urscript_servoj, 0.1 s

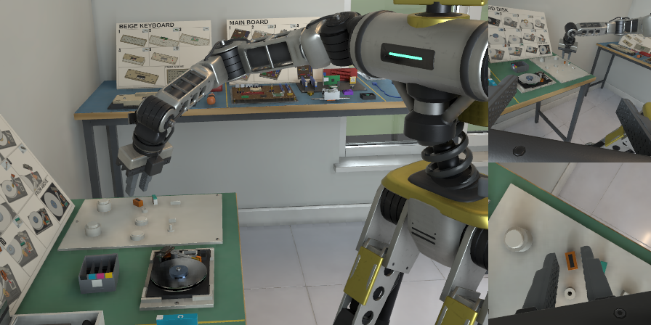R joints 61 64 -76 96 -129 88 110, 455 -442 849, 11 -44 -89, -97 -24 0, 26. L joints -27 39 54 121 -41 92 -62, 255 302 1074, 26 -96 -10, -96 -26 -3, 110. Torso joints 407. Base. Camera 845 663 1327, -49 -80 -35, -85 53 -3
servoj([1.0695, 1.1186, -1.3308, 1.6718, -2.2528, 1.5369, 1.9283]) # right
rq_move(196) # right
servoj([-0.4763, 0.6754, 0.9383, 2.1079, -0.7135, 1.6111, -1.0754]) # left
rq_move(0) # left
set_torso([0.407])
set_base([0.000, 0.000, 0.0000])

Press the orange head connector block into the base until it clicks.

servoj([1.0675, 1.1004, -1.3806, 1.6425, -2.2661, 1.4956, 1.9542]) # right
rq_move(212) # right
servoj([-0.4769, 0.6736, 0.9369, 2.1075, -0.7151, 1.6121, -1.0778]) # left
set_torso([0.408])
set_base([0.000, 0.000, -0.0001])
